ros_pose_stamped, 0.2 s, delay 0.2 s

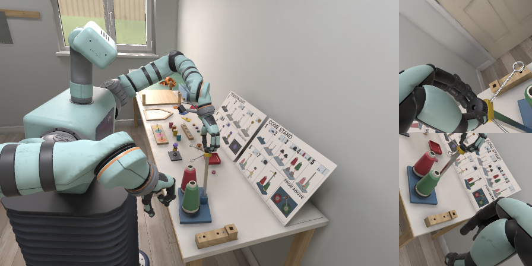R 332 -336 312, 0 0 -100, 69 72 0, 18, tips 13 18 104, 13 61 105, 5 37 62. L 470 -7 277, 1 0 -100, -55 84 0, 18, tips 19 -24 104, 21 -55 105, 8 -53 104. Base. Camera 376 -724 701, 7 89 -46, 100 -3 8
right_pose: {position: {x: 0.3320, y: -0.3358, z: 0.3116}, orientation: {x: -0.375, y: -0.927, z: -0.002, w: 0.002}}
right_gripper: {position: 0.0180}
right_thumb: {thumb_x: 0.0126, thumb_y: 0.0180, thumb_z: 0.1039}
right_index: {index_x: 0.0130, index_y: 0.0606, index_z: 0.1050}
right_middle: {middle_x: 0.0054, middle_y: 0.0366, middle_z: 0.0618}
left_pose: {position: {x: 0.4697, y: -0.0068, z: 0.2773}, orientation: {x: -0.286, y: 0.958, z: 0.000, w: 0.006}}
left_gripper: {position: 0.0177}
left_thumb: {thumb_x: 0.0193, thumb_y: -0.0238, thumb_z: 0.1040}
left_index: {index_x: 0.0210, index_y: -0.0550, index_z: 0.1053}
left_middle: {middle_x: 0.0078, middle_y: -0.0533, middle_z: 0.1044}
base: {forward: 0.0000, left: 0.0000, turn_left: 0.000}

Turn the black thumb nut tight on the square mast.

right_pose: {position: {x: 0.3306, y: -0.3363, z: 0.3119}, orientation: {x: -0.375, y: -0.927, z: -0.002, w: 0.002}}
right_gripper: {position: 0.0182}
right_thumb: {thumb_x: 0.0127, thumb_y: 0.0186, thumb_z: 0.1039}
right_index: {index_x: 0.0130, index_y: 0.0605, index_z: 0.1050}
right_middle: {middle_x: 0.0054, middle_y: 0.0369, middle_z: 0.0620}
left_pose: {position: {x: 0.4668, y: -0.0080, z: 0.2778}, orientation: {x: -0.231, y: 0.973, z: -0.004, w: 0.003}}
left_gripper: {position: 0.0018}
left_thumb: {thumb_x: 0.0109, thumb_y: -0.0481, thumb_z: 0.0948}
left_index: {index_x: 0.0177, index_y: -0.0403, index_z: 0.1005}
left_middle: {middle_x: 0.0045, middle_y: -0.0431, middle_z: 0.1007}
base: {forward: -0.0001, left: 0.0000, turn_left: 0.000}
